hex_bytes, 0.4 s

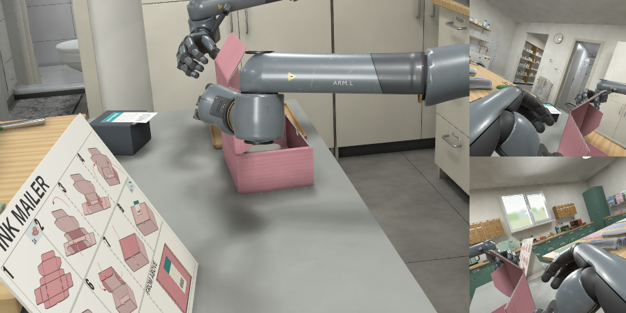R -78 345 1543, 45 44 -77, -73 -32 -61, 40, tips 17 19 124, 26 75 125, 6 75 124, -15 75 121. L -24 348 1185, 24 46 85, 87 29 -40, 39, tips 17 -19 123, 26 -75 125, 6 -75 124, -15 -75 121. Base. Camera 1321, -2 35 94, 100 7 0

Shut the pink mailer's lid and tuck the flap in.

79C7E585580080080095E80080080080080080080080080080080080079A81185A80880B7F6968800800800800800800800800800800800800800800800
